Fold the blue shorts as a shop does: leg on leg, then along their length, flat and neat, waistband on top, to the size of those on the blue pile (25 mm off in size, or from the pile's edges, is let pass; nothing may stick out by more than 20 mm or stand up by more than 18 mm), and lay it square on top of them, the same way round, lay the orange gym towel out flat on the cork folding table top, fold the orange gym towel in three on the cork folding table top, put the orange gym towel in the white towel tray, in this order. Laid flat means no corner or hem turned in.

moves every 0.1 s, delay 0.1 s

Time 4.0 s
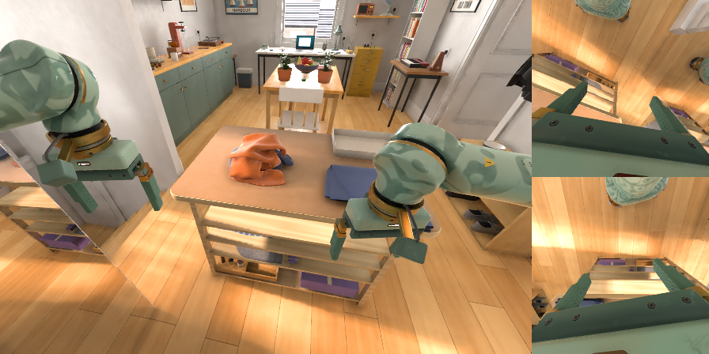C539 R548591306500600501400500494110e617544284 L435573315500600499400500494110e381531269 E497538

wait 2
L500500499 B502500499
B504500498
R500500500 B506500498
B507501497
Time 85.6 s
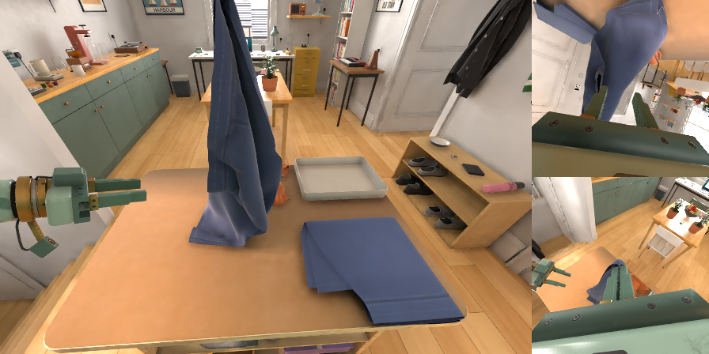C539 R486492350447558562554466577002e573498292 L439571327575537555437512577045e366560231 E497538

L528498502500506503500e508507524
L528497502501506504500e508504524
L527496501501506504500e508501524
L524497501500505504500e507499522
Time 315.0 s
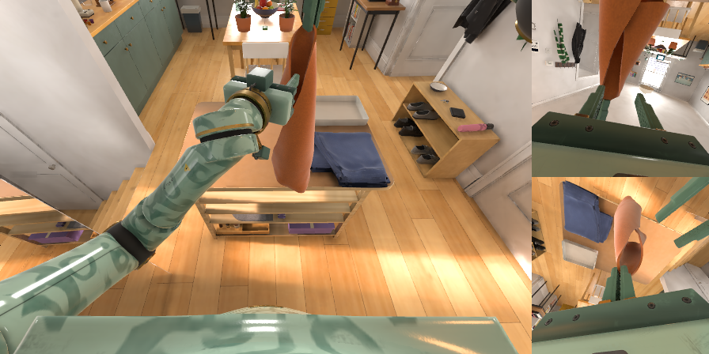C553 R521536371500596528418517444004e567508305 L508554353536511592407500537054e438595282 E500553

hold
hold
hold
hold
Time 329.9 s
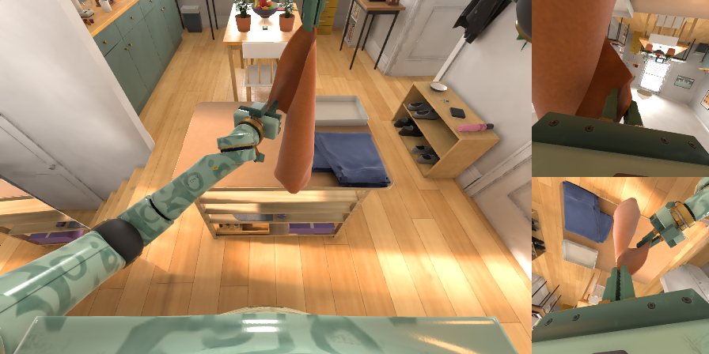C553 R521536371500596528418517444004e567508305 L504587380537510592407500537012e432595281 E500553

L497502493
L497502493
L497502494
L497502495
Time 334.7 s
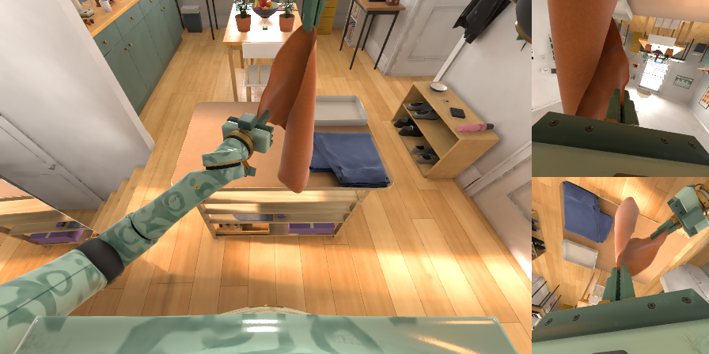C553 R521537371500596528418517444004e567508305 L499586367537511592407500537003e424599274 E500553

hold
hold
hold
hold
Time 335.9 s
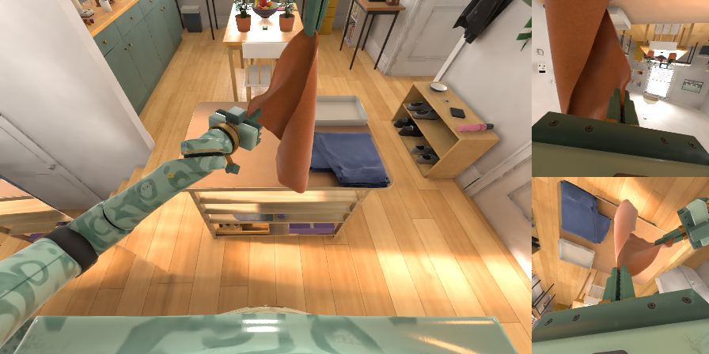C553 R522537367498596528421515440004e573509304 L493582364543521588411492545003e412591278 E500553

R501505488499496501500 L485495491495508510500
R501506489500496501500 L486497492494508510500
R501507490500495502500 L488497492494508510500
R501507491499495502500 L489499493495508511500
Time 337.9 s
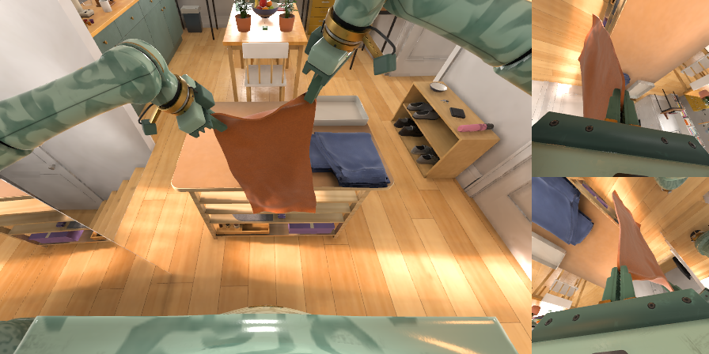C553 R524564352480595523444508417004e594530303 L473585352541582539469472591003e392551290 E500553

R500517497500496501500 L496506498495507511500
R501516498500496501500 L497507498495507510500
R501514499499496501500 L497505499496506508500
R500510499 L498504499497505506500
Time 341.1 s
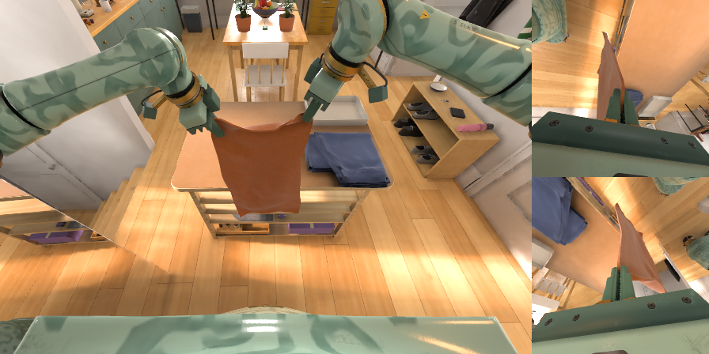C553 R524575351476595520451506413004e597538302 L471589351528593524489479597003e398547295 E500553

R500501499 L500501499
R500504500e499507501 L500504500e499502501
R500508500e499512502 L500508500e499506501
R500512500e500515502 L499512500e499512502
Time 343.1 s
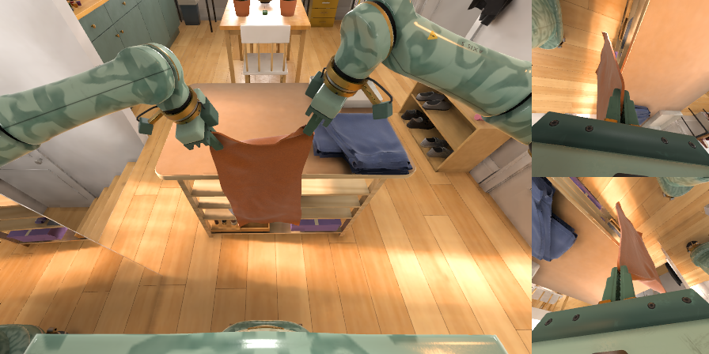C553 R524577342476595519452506412004e600542298 L471591342528593523490479597003e395548291 E500553

R500520499e502523505 L500520499e498521505
R500521499e502523505 L499521500e498521505
R501520500e502522506 L499520500e498521505
R501520500e502523506 L500520499e498521505
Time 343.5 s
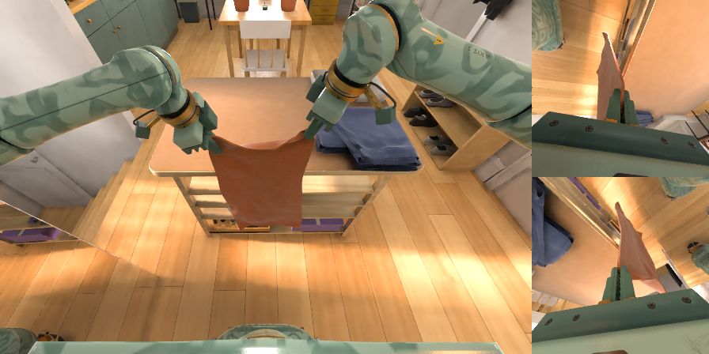C553 R524577338476595519452506412004e600543297 L471591338528593523490479597003e394549289 E500553

R500520499e501523506 L500520499e498521505
R500519499e501522506 L500519499e498520505
R500518499e501521506 L500519499e498520506
R500519499e501522507 L500520499e498520506
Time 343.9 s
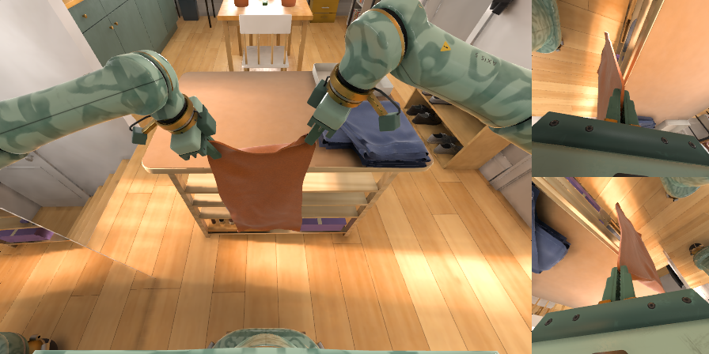C553 R524577334476595519452506413004e601544295 L471591334528593523490479597003e393549287 E500553

R500520500e501523507 L500519500e497520506
R500519500e501523507 L500519500e497521506
R500519499e501522507 L500519499e497521506
R500518499e501522507 L500519499e497520506
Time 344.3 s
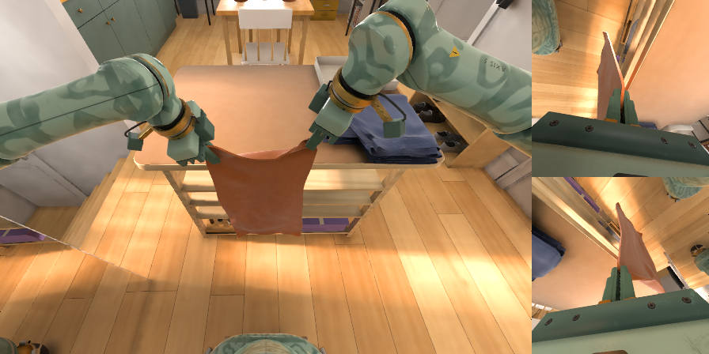C553 R524577330476595519452505413004e602545294 L471591329528593523490479597003e392548285 E500553

R500516499e501521507 L500517499e497518507
R500513498500500499500e501519508 L500512499e497516507
R501508498e501514506 L499508499e498511506
R500503499501500500500e500508503 L500504499501500501500
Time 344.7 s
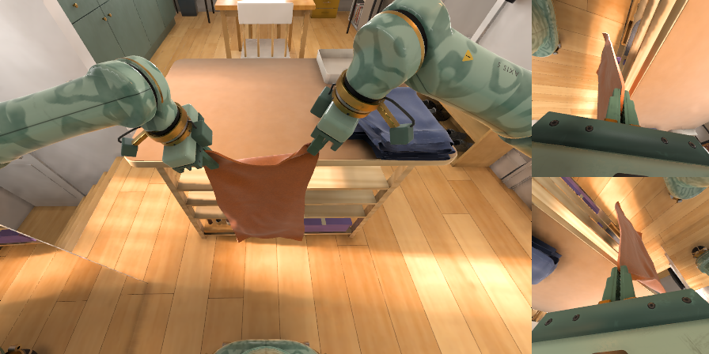C553 R524575325476595520452506413004e603545292 L471589324528593523490479597003e391547283 E500553

L500500499
hold
hold
hold
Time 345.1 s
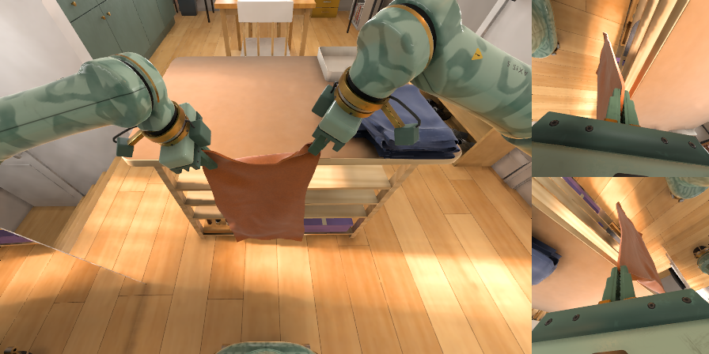C553 R524573324476595521452507413004e603545292 L471587323527593524490478597003e390546283 E500553

L500500499
hold
R500500501 L500500501
R501500506 L500500505
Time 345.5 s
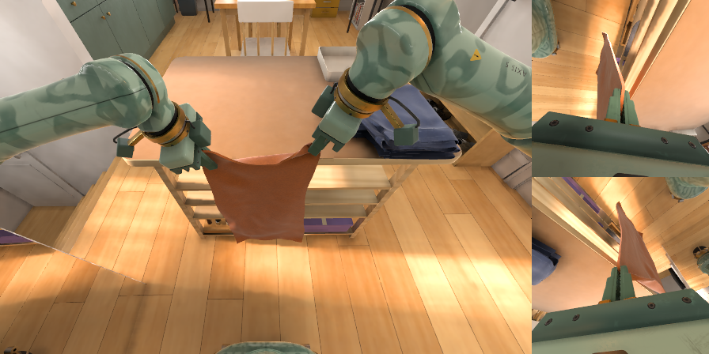C553 R524574324476595520452507413004e603545292 L471588323527593524490478597003e391546283 E500553

R501500512500501499500 L500500511
R501500519501501499500 L500499517500499501500
R502500525501502499500 L499499522
R502500528501502499500 L499499524500499501500
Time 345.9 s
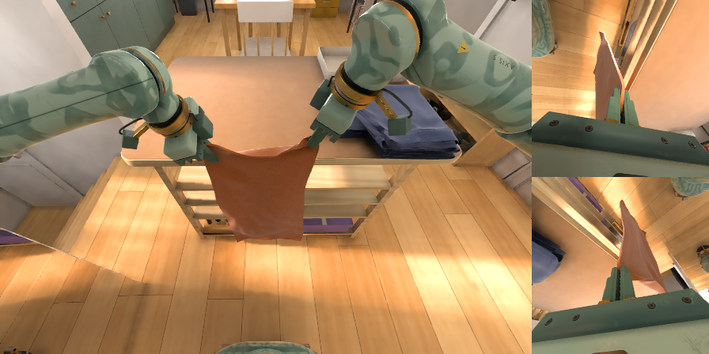C553 R524574330477595521451507413004e601545293 L471587329526594523489479597003e392546284 E500553

R501499529502502499500 L499499525500499501500
R501500528502502499500 L499499525500498501500
R502501528502502499500 L499499524500498502500
R502501529502503499500 L499499524499498503500
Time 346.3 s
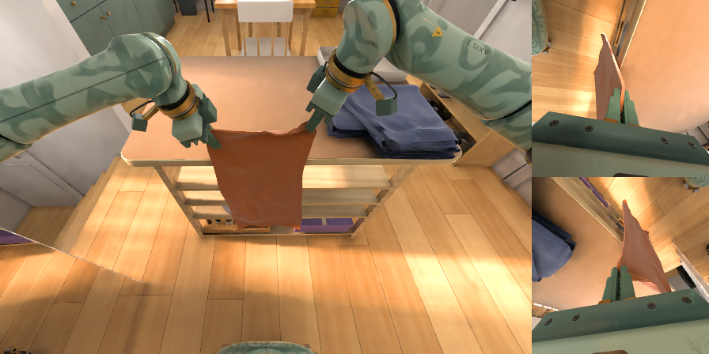C553 R525574343479595523448509415004e597543295 L471588340525594523487480597003e397546288 E500553

R501501530501505498500 L498500523499498503500
R501502530501505498500 L498500523499497502500
R501502528502505498500 L498500522499497502500
R501503525502505498500 L498500520499498503500
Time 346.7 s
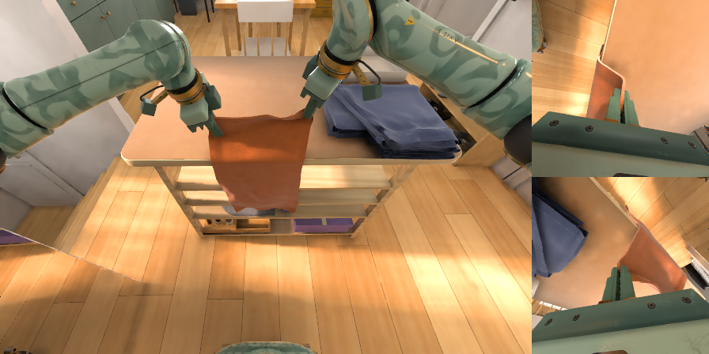C553 R525575356483595525443511418004e590542298 L470588351521595521485482597003e404545292 E500553

R501502522501504498500 L498500516499498503500
R501501516501503499500 L498500511
R501500509 L498500507500499501500
hold
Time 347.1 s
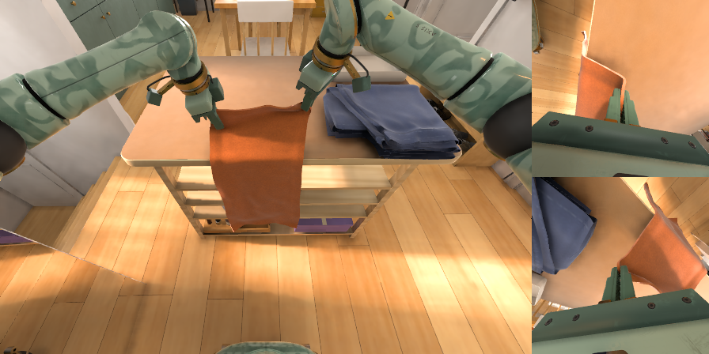C553 R525577364485595526439512421004e584541300 L470588357518596520483483597003e409544295 E500553

L499499500
hold
hold
hold
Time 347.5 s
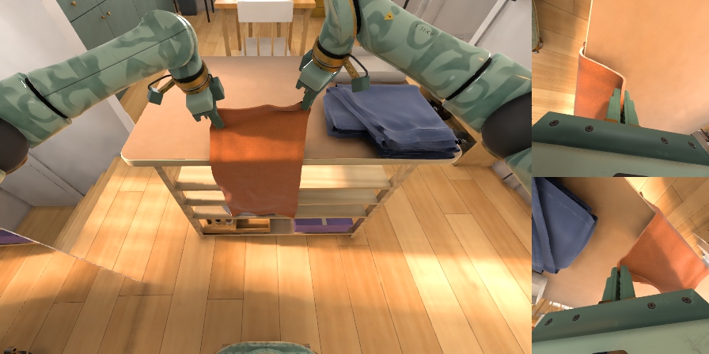C553 R525577365485595527439513421004e583541301 L470588358518596521483483597003e410544295 E500553

hold
hold
B501500500
B503500500
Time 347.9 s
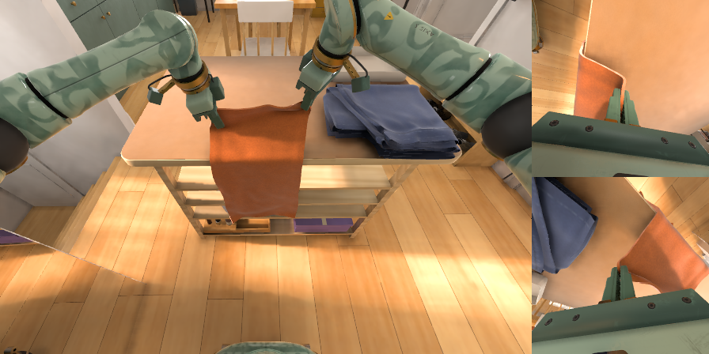C553 R525577365485595527439513422004e583541301 L470588358518596521483482597003e410544295 E500553

B504500500
B504500500
B505500500
B506500500
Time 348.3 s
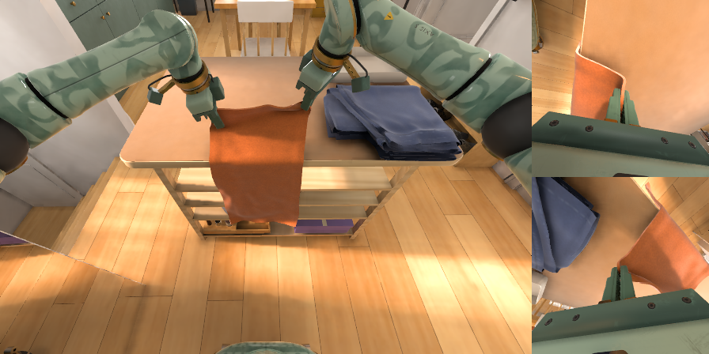C553 R525577365485595527439513422004e583541300 L470588358518596520483483597003e410544295 E500553

B507500500
B508500500
B509500500
B510500500
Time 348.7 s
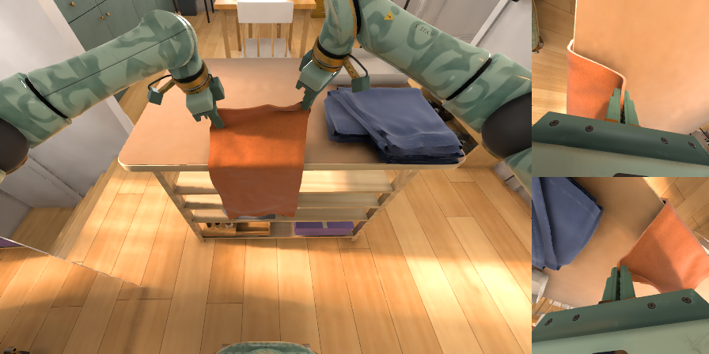C553 R525577365485595527439513422004e583541300 L470588358518596521483482597003e410544295 E500553

B511500500
B511500500
B512500500
B512500500
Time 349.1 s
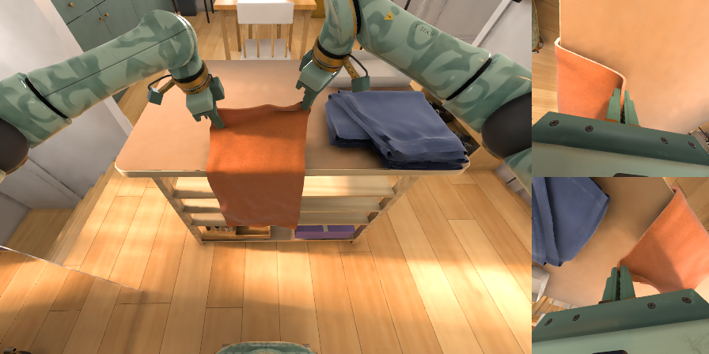C553 R525577365485595527439513422004e583541300 L470588358518596520483483597003e410544295 E500553

B513500500
B514500500
B515500500
B515500500
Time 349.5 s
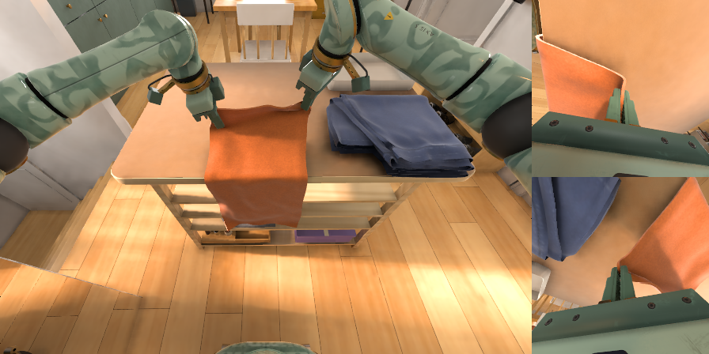C553 R525577365485595527439513422004e583541300 L470588358518596521483483597003e410544294 E500553

B516500500
B516500500
B517500500
B517500500
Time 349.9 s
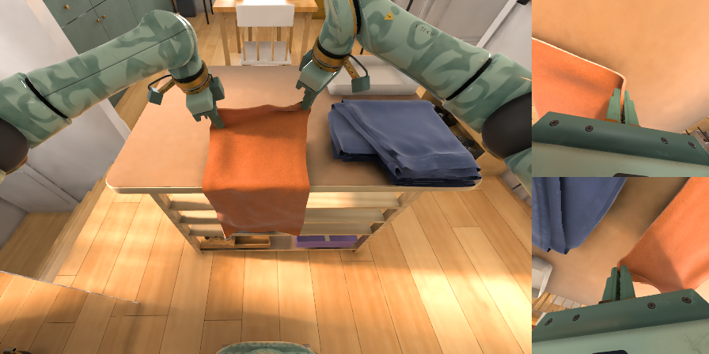C553 R525577365485595527439513422004e583541300 L470588358518596520483483597003e410544294 E500553

B517499500
B518499500
B518500500
B518500500
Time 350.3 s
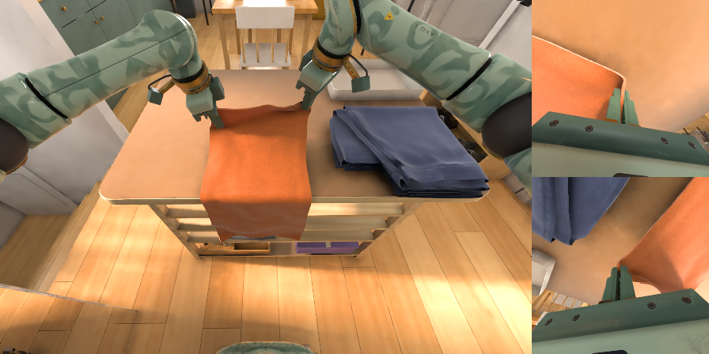C553 R525577365485595527439513422004e583541300 L470588358518596521483482597003e410544294 E500553

B519500500
B519500500
B519500500
B519500500
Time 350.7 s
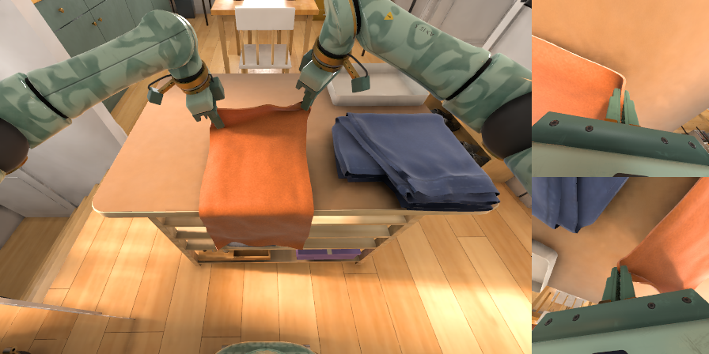C553 R525577365485595527439513422004e583541300 L470588358518596520483483597003e410544294 E500553

B519500500
B519500500
B519500500
B519500500
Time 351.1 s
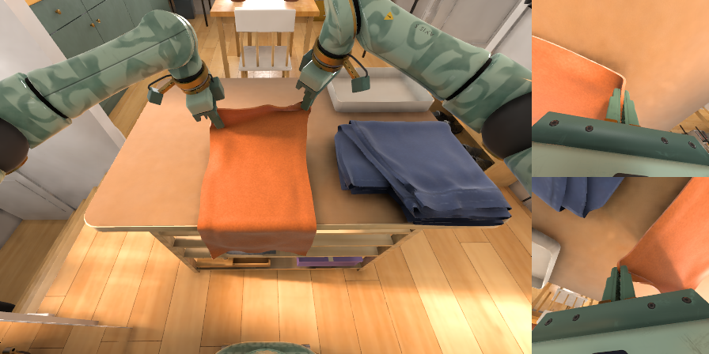C553 R525577365485595527439513422004e583541300 L470588358518596521483483597003e410544294 E500553

B519500500
B519500500
B518500500
B518500500
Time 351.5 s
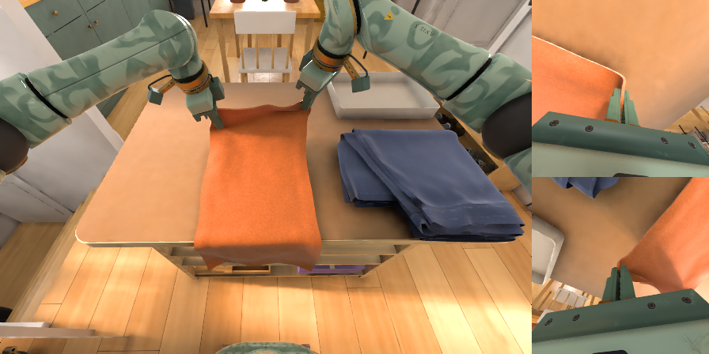C553 R525577365485595527439513422004e583541300 L470588358518596521483483597003e410544294 E500553

B518500500
B517500500
B517500500
B517500500
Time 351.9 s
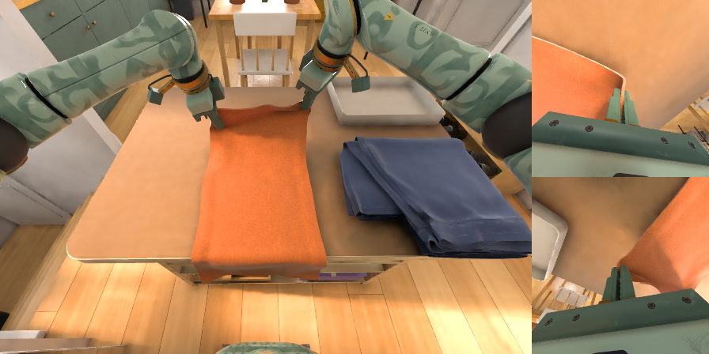C553 R525577365485595527439513422004e583541300 L470588358518596520483483597003e410544294 E500553

B516500500
B515500500
B515500500
B515500500
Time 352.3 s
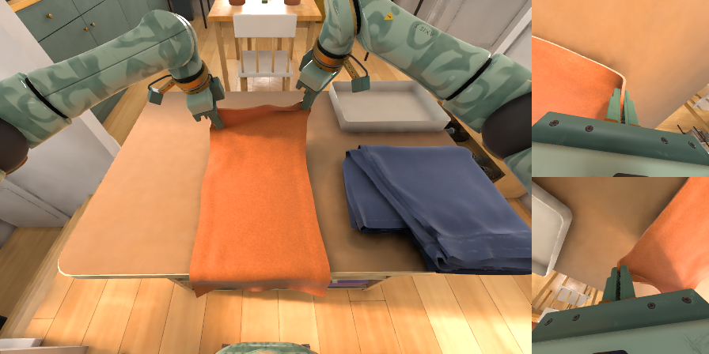C553 R525577365485595527439513422004e583541300 L470588358518596521483482597003e410544295 E500553

B514500500
B513500500
B512500500
B512500500
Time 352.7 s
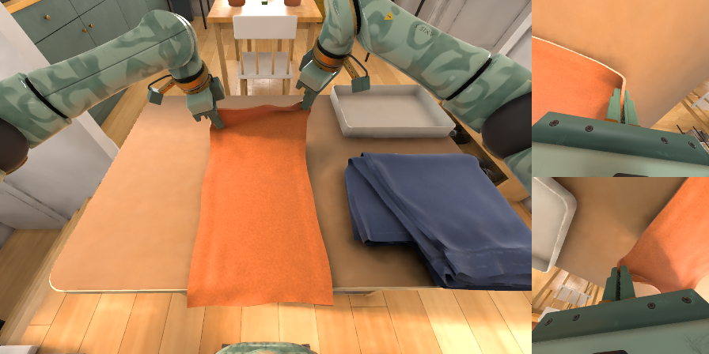C553 R525577365485595527439513422004e583541300 L470588358518596521483483597003e410544295 E500553

B511500500
B510500500
B509500500
B509500500
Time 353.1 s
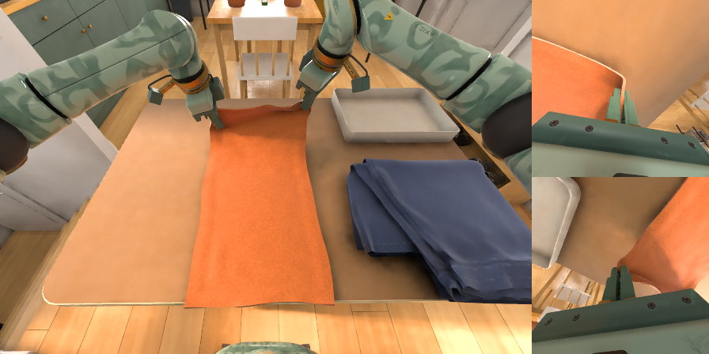C553 R525577365485595527439513422004e583541300 L470588358518596521483482597003e410544295 E500553

B508500500
B507499500
B506499500
B505500500
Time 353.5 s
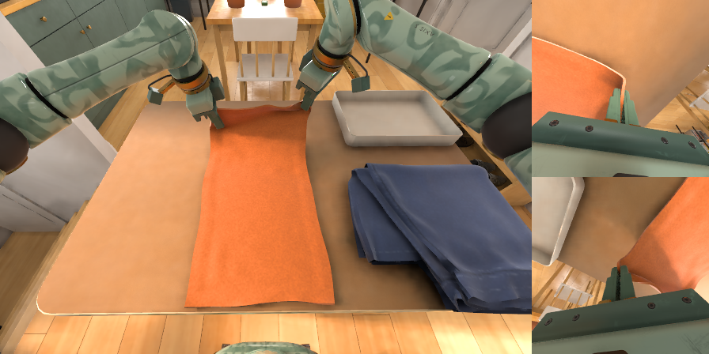C553 R525577365485595527439513422004e583541300 L470588358518596521483483597003e410544295 E500553

B504500500
B504500500
hold
hold
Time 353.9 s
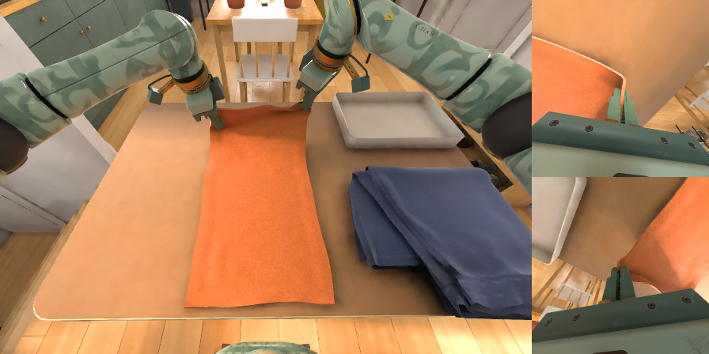C553 R525577365485595527439513422004e583541300 L470588358518596521483482597003e410544295 E500553

B501500500
hold
hold
hold
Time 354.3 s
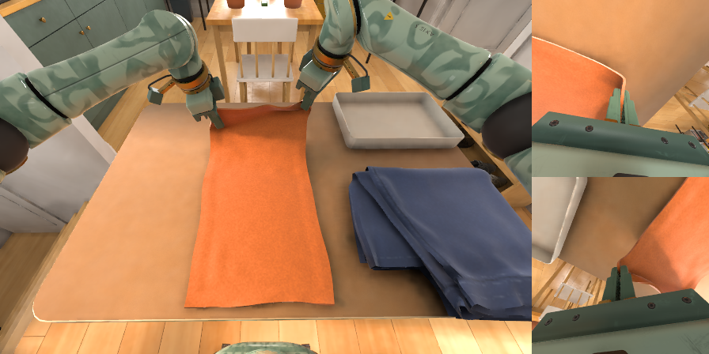C553 R525577365485595527439513422004e583541300 L470588358518596521483483597003e410544295 E500553

hold
R500499499 L500499499
hold
R500500500 L499500500
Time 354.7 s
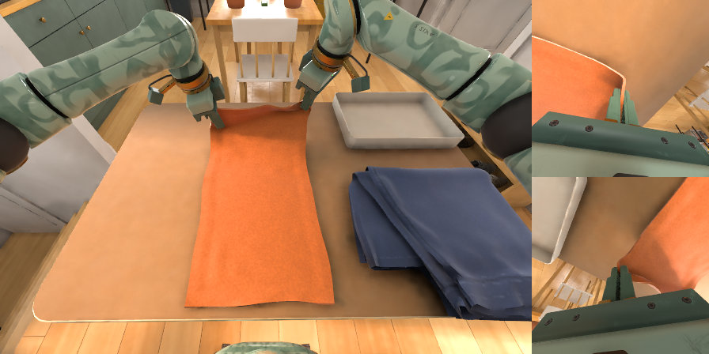C553 R525577365485595527439513422004e583541301 L470588358518596521483482597003e410544295 E500553

R500502502 L498501500499500501500
R499506505499501499500 L498503500497499501500
R498509507498502499500 L498505501496498502500
R498510508498502499500 L498506501496498503500
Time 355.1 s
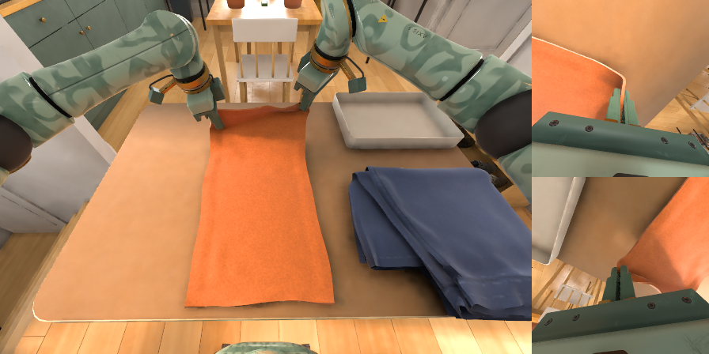C553 R524579367486596526439512422004e582541301 L469589358517597518482485597003e411544296 E500553

R498512508499502499500 L498505502496497503500
R497512508499503499500 L497505502495497503500
R497513508498503499500 L498506501495498502500
R497513507498502498500 L497507502495498503500
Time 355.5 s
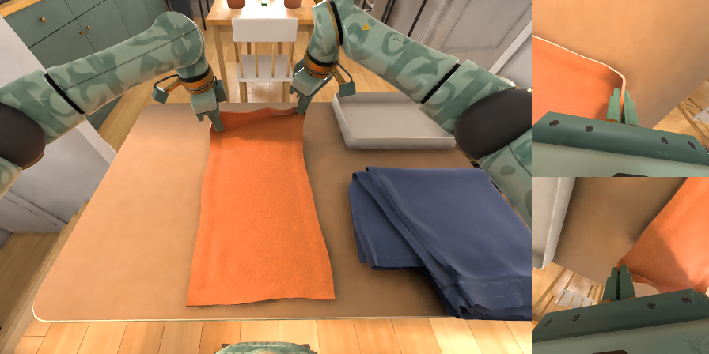C553 R523584370488596523436510424004e576543302 L468592359512599512479491597003e415544297 E500553

R497513506498502498500 L498507502494498503500
R497514505498503498500 L497506502494498503500
R497515504498503498500 L498507501494498502500
R497514504499503498500 L498507501494498502500
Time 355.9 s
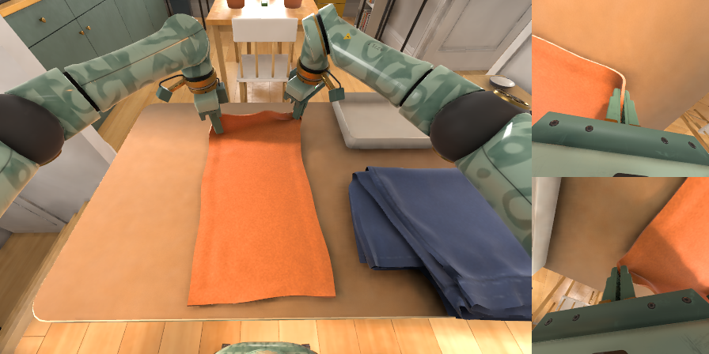C553 R521591373491598520433509426004e569544303 L467595360508600503476499597003e421544299 E500553

R498512504499502498500 L497506501494498503500
R499510503499502498500 L498504500496499502500
R499507501499502499500 L499503500497499501500
R499503500
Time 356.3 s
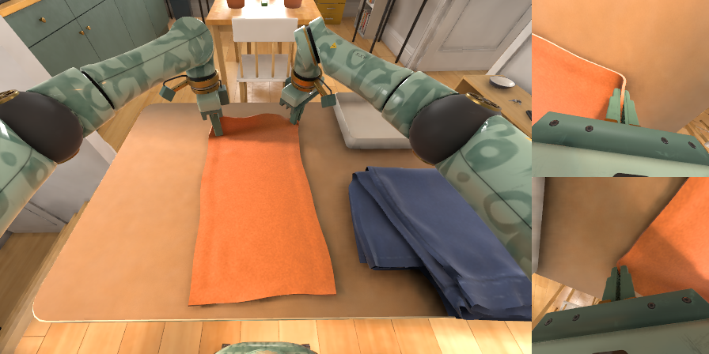C553 R520597375494598518431509428004e562545303 L467598361506600496474505597003e426544300 E500553

L500500499499500501500
hold
hold
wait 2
R501499500500500500504 L499500501501500500510
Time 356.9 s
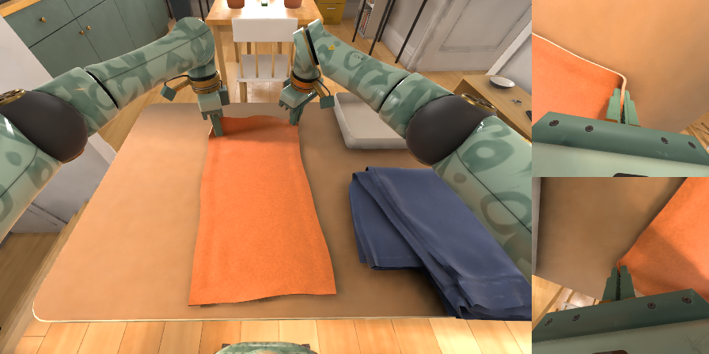C553 R520597375494598518431509428004e561545303 L467598361505600495474507596003e428544301 E500553

R502499501501500500510 L498500503502500500520
R503499502 L498499506503500500500
R503499503502500500510 L499498508505500500518
R503499503 L499497509505500500500
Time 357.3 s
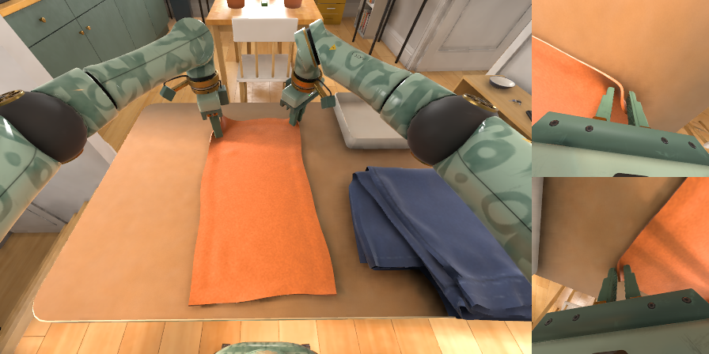C553 R521597375495598518431509428014e562545303 L466598362505600497474504596023e428544301 E500553

R504499503502500500506 L497497510505500500516
R504498503503500500500 L497498511506500500500
R504498503503500500506 L497498510507501501513
R504498503 L498498509506501501500
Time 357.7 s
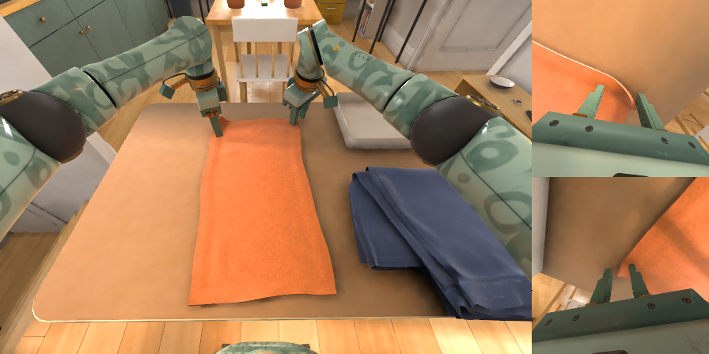C553 R522597377494597522431512429030e563546303 L465597367505600505474496597057e427544301 E500553

R503499503501500500500 L498498508505501501505
R501499502 L498498505504500500500
R501499501501500500500 L499498503503500500500
hold
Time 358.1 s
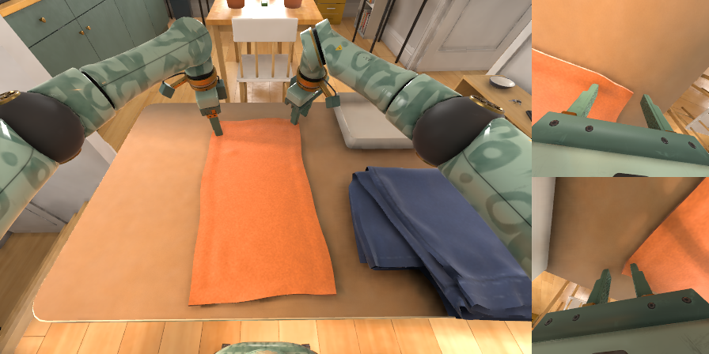C553 R524597379494597523431513429036e563546303 L464597370504599513475489596075e426544300 E500553

R500499499501500500503 L500499500
R500499499
hold
hold
